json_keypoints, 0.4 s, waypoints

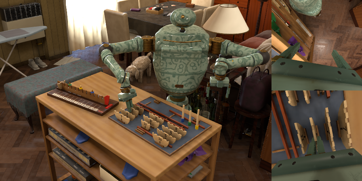R 519 -306 44, 19 23 -96, 76 -65 0, 6. L 372 234 95, 0 0 -100, 0 100 0, 110. Base. Camera 2096 -95 1016, -88 -10 -47, -11 99 -1
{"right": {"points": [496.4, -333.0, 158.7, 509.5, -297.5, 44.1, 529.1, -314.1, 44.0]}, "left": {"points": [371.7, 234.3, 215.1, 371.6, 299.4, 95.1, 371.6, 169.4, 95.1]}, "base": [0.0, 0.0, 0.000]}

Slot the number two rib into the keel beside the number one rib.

{"right": {"points": [487.0, -346.5, 224.6, 503.6, -313.5, 110.0, 518.6, -327.4, 110.0]}, "left": {"points": [371.3, 234.3, 215.3, 371.3, 299.3, 95.3, 371.3, 169.3, 95.3]}, "base": [0.1, -0.1, 0.000]}
